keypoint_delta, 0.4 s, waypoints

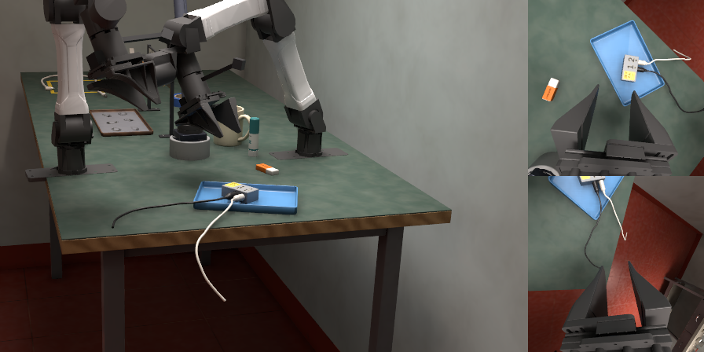R -204 329 1525, 40 88 -25, 66 -46 -60, 40. L -58 420 1693, 43 84 -34, -64 2 -76, 54. Camera 1352, 1 29 96, 100 -4 0

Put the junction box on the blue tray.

done
